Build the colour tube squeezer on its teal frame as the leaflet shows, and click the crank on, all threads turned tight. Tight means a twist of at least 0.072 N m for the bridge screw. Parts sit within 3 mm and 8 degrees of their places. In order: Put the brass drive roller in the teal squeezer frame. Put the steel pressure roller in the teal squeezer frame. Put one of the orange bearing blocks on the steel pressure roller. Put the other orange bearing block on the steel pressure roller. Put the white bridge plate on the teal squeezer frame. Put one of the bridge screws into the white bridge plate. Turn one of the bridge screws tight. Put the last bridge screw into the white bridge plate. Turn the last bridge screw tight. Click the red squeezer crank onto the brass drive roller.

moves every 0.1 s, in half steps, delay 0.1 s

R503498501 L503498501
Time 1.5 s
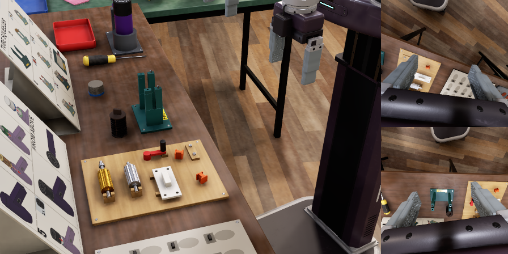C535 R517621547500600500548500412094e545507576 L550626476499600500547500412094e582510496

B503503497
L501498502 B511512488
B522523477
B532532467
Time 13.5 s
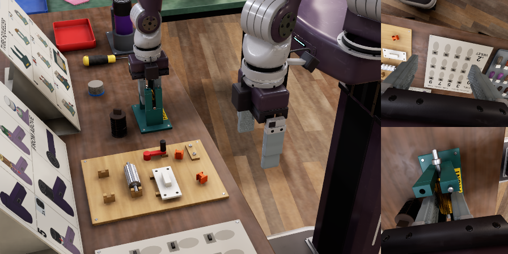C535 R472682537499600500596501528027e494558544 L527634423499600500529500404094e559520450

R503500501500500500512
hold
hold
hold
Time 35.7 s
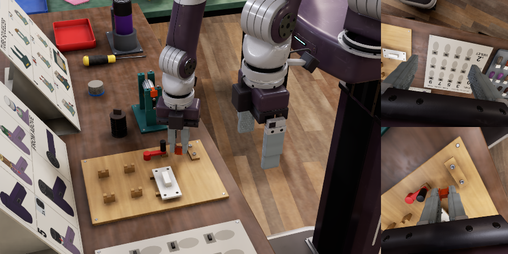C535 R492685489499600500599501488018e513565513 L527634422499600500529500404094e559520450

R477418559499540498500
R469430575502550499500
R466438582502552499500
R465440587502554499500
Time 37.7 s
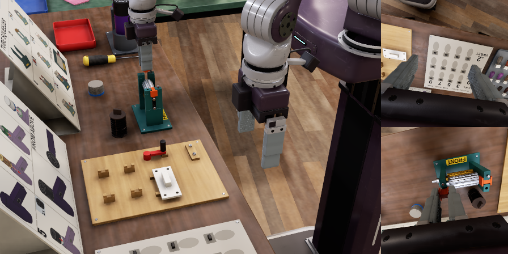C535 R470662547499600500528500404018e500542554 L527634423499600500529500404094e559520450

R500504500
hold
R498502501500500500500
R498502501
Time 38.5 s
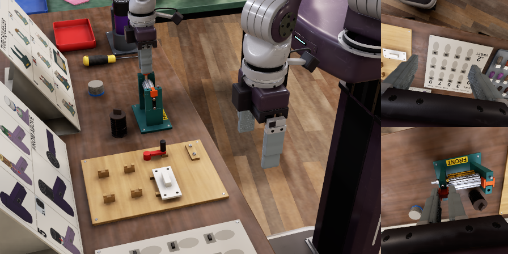C535 R469664547499600500528500404018e499544554 L527634423499600500529500404094e559520450

R501502504
hold
R501502502
hold
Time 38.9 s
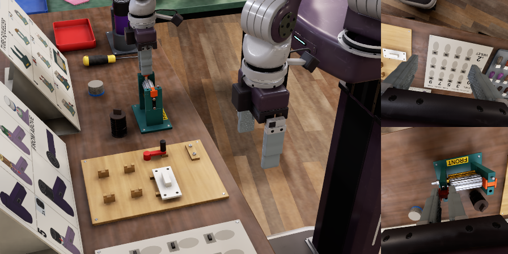C535 R469665547500600500528500404018e498545554 L527634422499600500529500404094e559520450

hold
hold
R501506502
R501514504
R501516504
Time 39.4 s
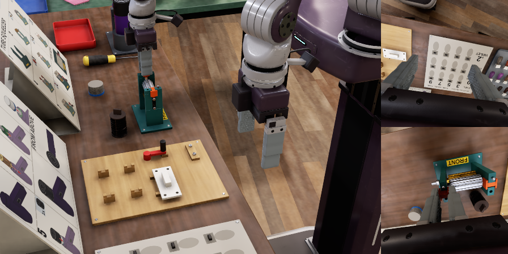C535 R469666547500600500528500404018e498545554 L527634422499600500529500404094e559520450

R501512504
R501506504
hold
hold
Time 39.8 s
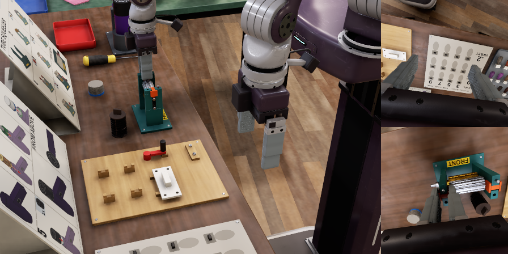C535 R469669547500600500528500404018e497548554 L527634422499600500529500404094e559520450

R501500504500500500512
hold
hold
hold
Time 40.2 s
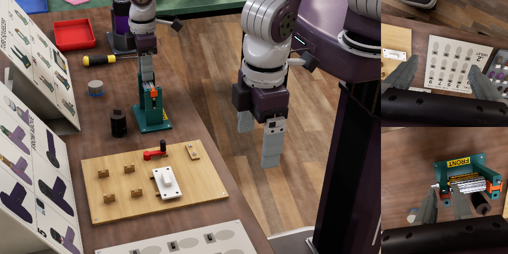C535 R469669547500600500528500404030e497548554 L527634423499600500529500404094e559520450

R502492499
R502468495
R505448485500494500496
R514456450500472500500
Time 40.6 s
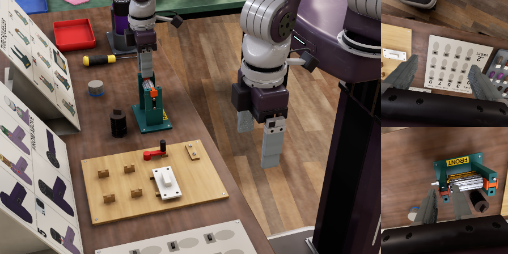C535 R469665546499600500528500404030e498546554 L527634423499600500529500404094e559520450

R521478416500452500500
R523492398500442500500
R522500395500440500500
R523504392500440500500
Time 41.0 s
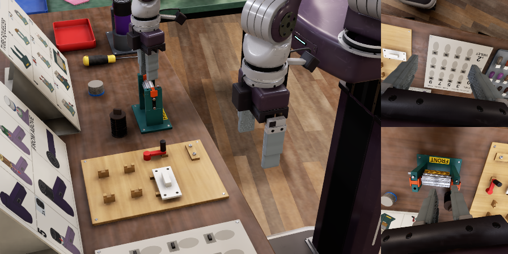C535 R473660529499600500559501419026e504541544 L527634422499600500529500404094e559520450

R524508394497442499500
R524514396497442499500
R522518396498442501500
R520522395498440501500
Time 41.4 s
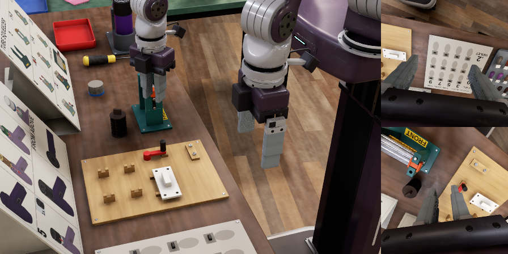C535 R478663506499600501588501452026e508546530 L527634422499600500529500404094e559520450

R520524395497440499500
R520524395497442499500
R522524395498442501500
R522526396498440501500
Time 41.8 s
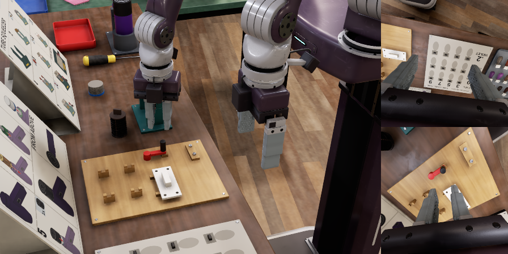C535 R482668483500600501600500493026e512555517 L527634422499600500529500404094e559520450

R521530403498442501500
R514540431497460499500
R506546464496480499500
R502532489
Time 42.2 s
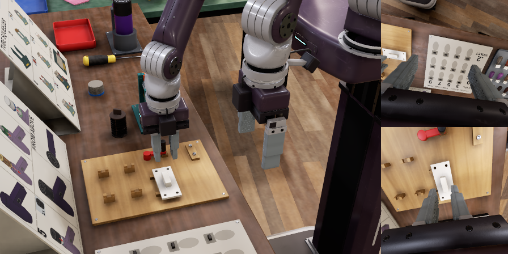C535 R486675466500600501596500527026e516568507 L527634422499600500529500404094e559520450

hold
hold
hold
R501526502
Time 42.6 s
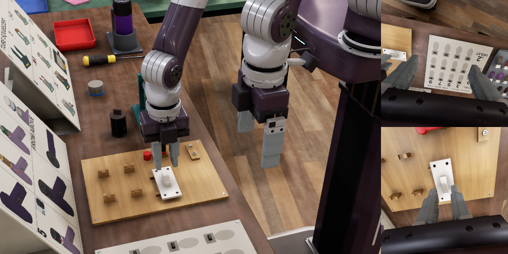C535 R486678465500600499596501528026e516572506 L527634422499600500529500404094e559520451

R501552502
R501556504
R501542502501500502500
R501522502
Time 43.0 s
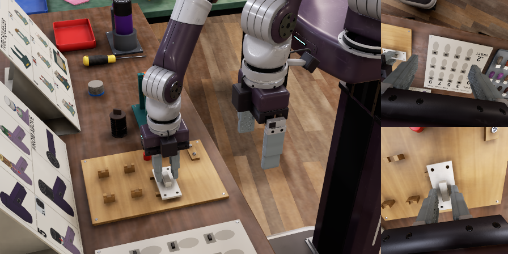C535 R486687465500600500596500528026e515580505 L527634422499600500529500404094e559520450

hold
hold
hold
hold
hold
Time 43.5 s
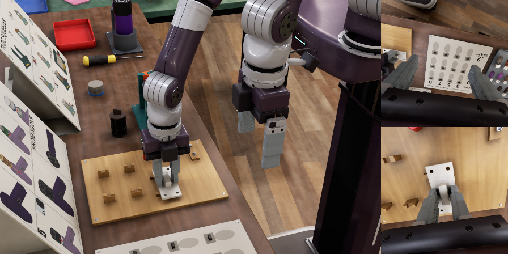C535 R486689465499600500596501528026e515583505 L527634422499600500529500404094e559520450

R501500504
hold
R501498504
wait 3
R501498502500500500474
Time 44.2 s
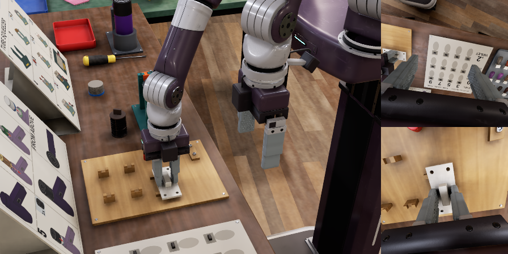C535 R486689465499600500596501528026e515583505 L527634422499600500529500404094e559520450

hold
hold
hold
R501486504
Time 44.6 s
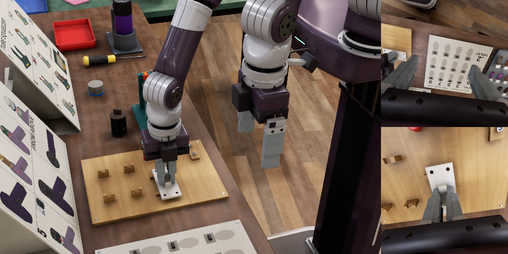C535 R486689465499600500596501528013e515583505 L527634422499600500529500404094e559520450

R501464504
R499440515
R495424534
R491424558
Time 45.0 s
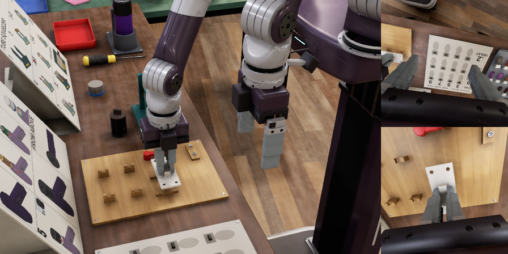C535 R486681466499600499596502528013e515576506 L527634422499600500529500404094e559520450

R488438579
R486450592
R484452597
R484454599
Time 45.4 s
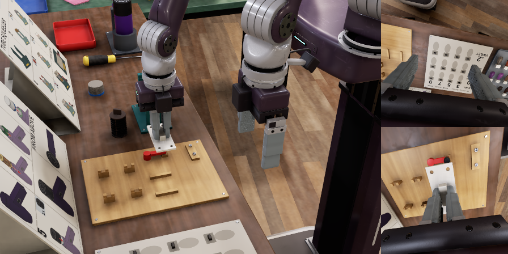C535 R482668483499600499596502528013e513558514 L527634422499600500529500404094e559520450

R486456596
R484460597
R483466602
R484476603e480464556 Le501500502
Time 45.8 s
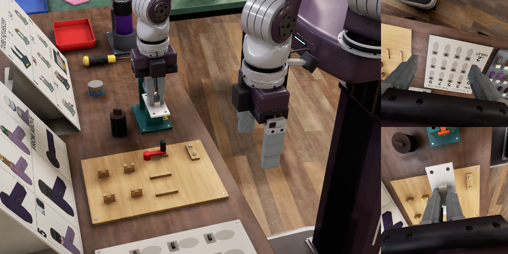C535 R479660503499600499596501528013e510546527 L527634422499600500529500404094e559520450

R485488607
R483496608
R483498608
R486506592
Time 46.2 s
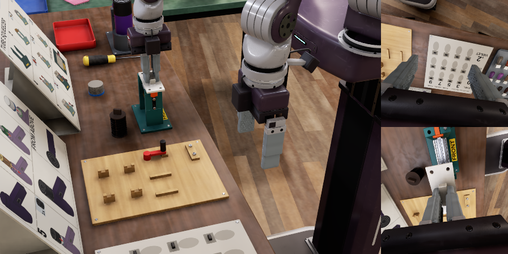C535 R474657525499600499596501528013e506540539 L527634422499600500529500404094e559520450

R491518565
R496522536502500499500
R499512515
hold
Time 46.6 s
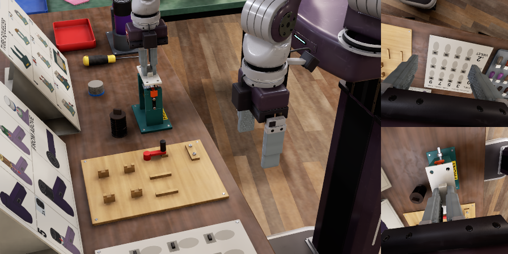C535 R472661537500600500596500528013e502541547 L527634423499600500529500404094e559520450

hold
hold
hold
R501502502
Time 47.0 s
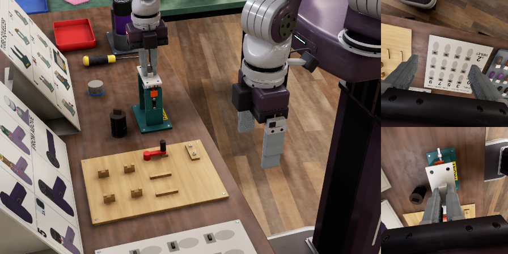C535 R473661537499600500596501528013e502541547 L527634422499600500529500404094e559520450

R501506502
R501508502
R501508502
R501510502
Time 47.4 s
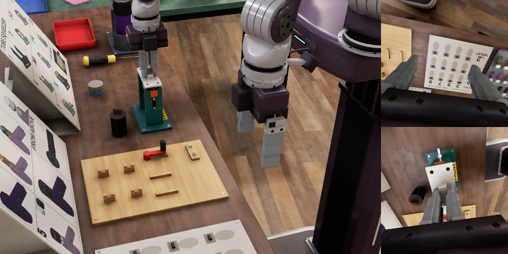C535 R472663537500600500596500528013e501542547 L527634422499600500529500404094e559520450

R503512501
hold
R501502502
hold
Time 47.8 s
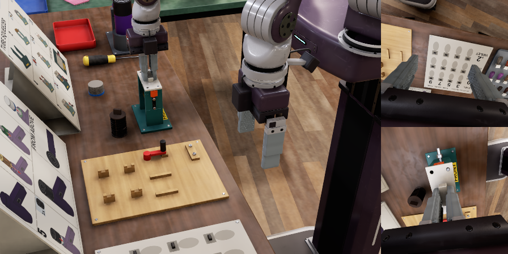C535 R472665537499600500596501528013e501544547 L527634422499600500529500404094e559520450

hold
R501500502500500500512
hold
hold
hold
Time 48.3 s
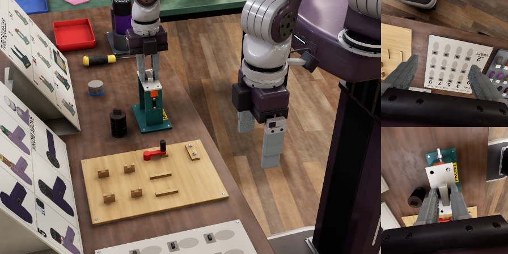C535 R472665537499600500596500528025e500544547 L527634422499600500529500404094e559520450

R503482501500496500500
R504454501500488500500
R517448481500474500495
R536468447500456500500
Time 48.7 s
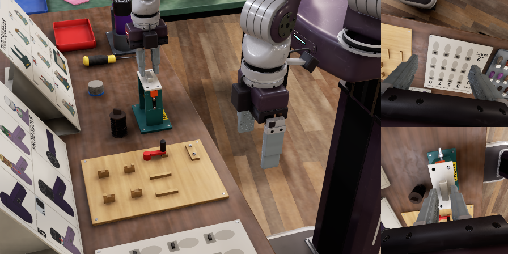C535 R473659536499600500594501534025e502541547 L527634423499600500529500404094e559520451

R550494420500444500500
R556510412500440500500
R556524412499438498500
R555536417499438498500
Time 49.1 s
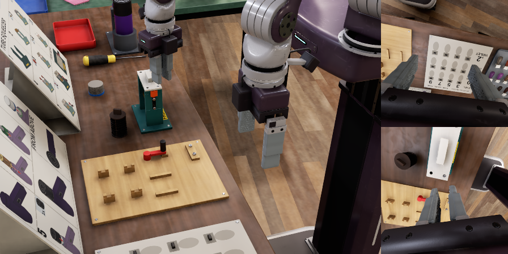C535 R483658520499600501573500569020e509538538 L527634422499600500529500404094e559520450

R553546422497442499500
R551550424497442499500
R552554426497440499500
R550554425497440499500
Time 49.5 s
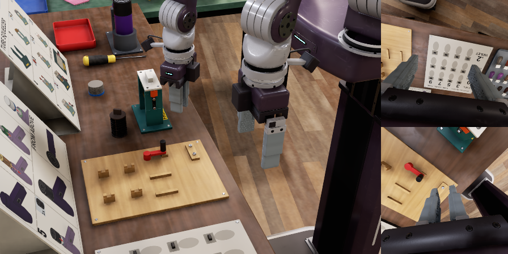C535 R494668503499600501537499593020e514546524 L527634422499600500529500404094e559520451

R542556438497452499500
R527554463498472501500
R513542483496486501500
R505520496
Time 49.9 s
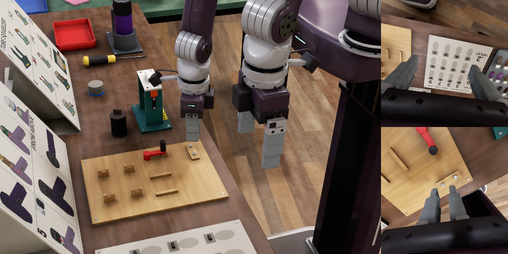C535 R501680491499600501508499600020e518557513 L527634422499600500529500404094e559520451

hold
hold
hold
R503522501
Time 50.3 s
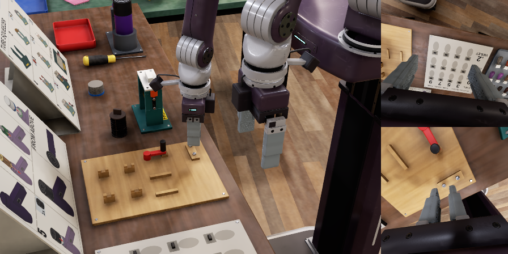C535 R502681491499600500507500600020e518559512 L527634422499600500529500404094e559520451

R503544501
R501546502
R499536503500500500500
R501520502
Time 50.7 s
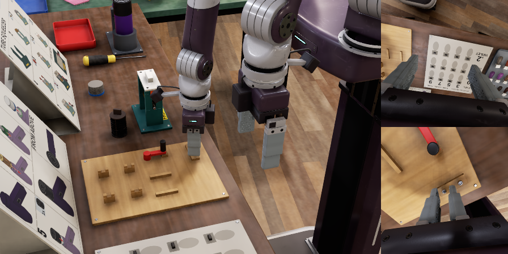C535 R502690491499600500507500600020e517566510 L527634422499600500529500404094e559520451

hold
hold
hold
R501498504500500500480
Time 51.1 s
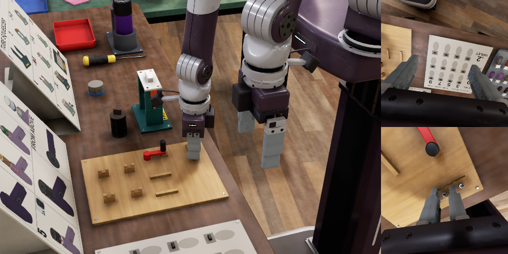C535 R502691491499600500507500600020e516568510 L527634422499600500529500404094e559520451

hold
hold
hold
R501496502
R501478502
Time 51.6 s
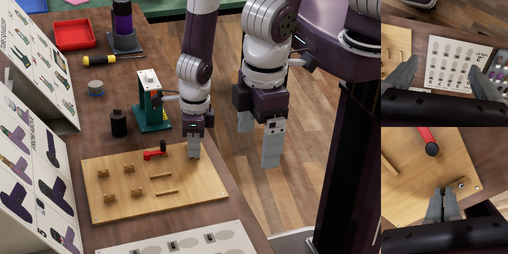C535 R502691491499600500507500600008e516568510 L527634422499600500529500404094e559520451

R499454504500496500500
R492430518498490501500
R482414534500486500500
R468414554502484499500
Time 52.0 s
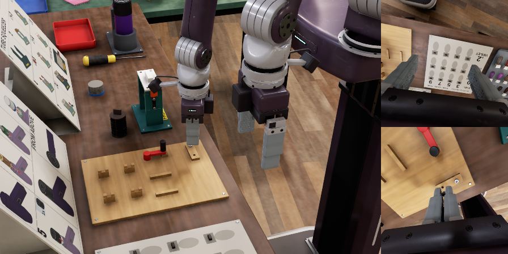C535 R500680493499600499502501600008e517560513 L527634422499600500529500404094e559520451

R459426570502484499500
R454430578501484497500
R452432579502484499500
R447438578502484499500
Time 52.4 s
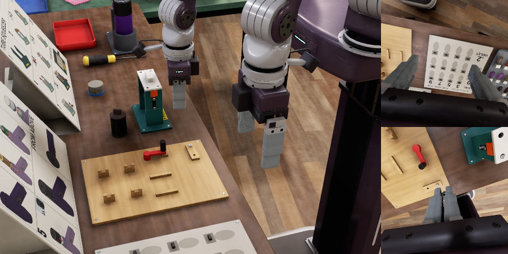C535 R491664507500600499490501600008e514545525 L527634422499600500529500404094e559520450

R440448577502484499500
R430470572500484500500
R424494561501484502500
R446522540
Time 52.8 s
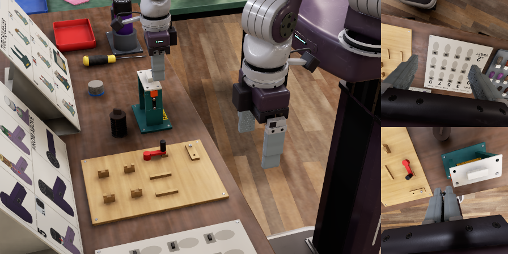C535 R478656522500600499478501598008e509537539 L528634422499600500529500404094e559520450

R475536520
R494528506
hold
hold
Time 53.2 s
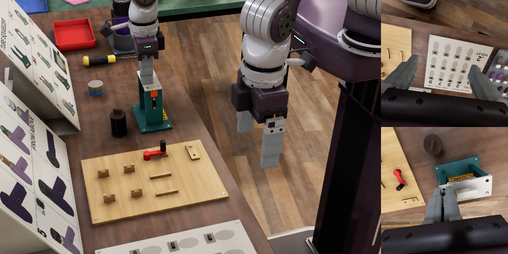C535 R472661526499600500476500597008e503543541 L527634422499600500529500404094e559520451

hold
R501504502
R500508500
R500508500
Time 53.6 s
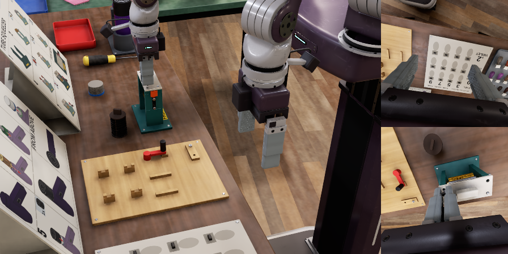C535 R472662526499600500476500597008e503543541 L527634423499600500529500404094e559520450

R501508502
R503510503
R503510501
hold
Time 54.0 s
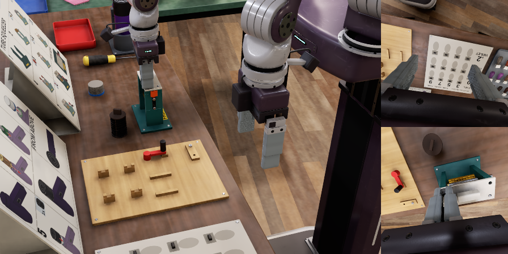C535 R472664525499600499476501597008e502545541 L527634422499600500529500404094e559520451

R503498501500500500500
hold
hold
hold
